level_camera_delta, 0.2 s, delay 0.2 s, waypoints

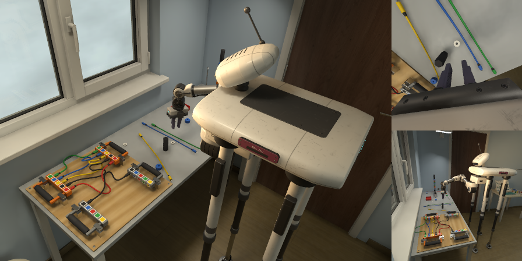R -38 1011 1393, -6 100 -4, 86 7 50, 24. Base. Camera 1155, 4 60 80, 100 -7 0

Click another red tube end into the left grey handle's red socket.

R645495568504454493500 B500500500
